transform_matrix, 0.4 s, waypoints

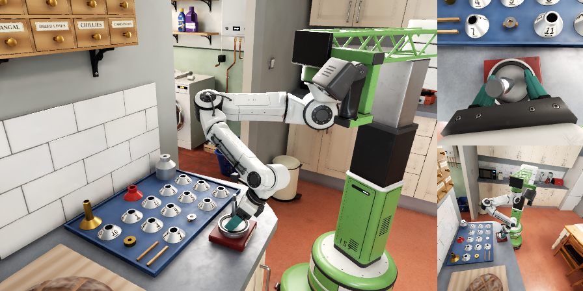R 660 -3 58, 36 -40 -84, -75 -67 0, 59. Base. Camera 1120 692 689, -46 -79 -40, -87 50 1
matrix: 0.559 -0.746 0.361 0.660 -0.627 -0.666 -0.405 -0.003 0.542 0.000 -0.840 0.058; gripper: 0.059
base: 0.000 0.000 0.000

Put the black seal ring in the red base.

matrix: 0.560 -0.746 0.361 0.660 -0.627 -0.666 -0.405 -0.004 0.542 0.001 -0.840 0.057; gripper: 0.053
